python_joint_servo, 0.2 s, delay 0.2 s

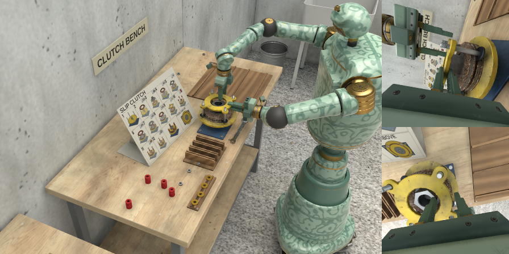R joints 100 17 -109 68 -105 90 -137, 561 -114 146, 0 1 -100, -36 -93 -1, 43. L joints 81 9 -126 99 4 -99 -116, 521 -41 135, 94 -35 -2, -2 1 -100, 10. Torso joints 405. Base. Camera 592 1529 1273, 6 -77 -63, -100 -7 -1
right.servo_j([1.743, 0.299, -1.903, 1.190, -1.829, 1.574, -2.393])
right.gripper.move(0.043)
left.servo_j([1.412, 0.154, -2.194, 1.734, 0.065, -1.720, -2.029])
left.gripper.move(0.010)
torso.move(0.405)
base.move(0.000, 0.000, 0.000)

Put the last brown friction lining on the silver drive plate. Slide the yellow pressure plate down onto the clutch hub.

right.servo_j([1.827, 0.333, -1.896, 1.246, -1.810, 1.641, -2.383])
left.servo_j([1.390, 0.135, -2.218, 1.694, 0.039, -1.741, -1.989])
left.gripper.move(0.000)
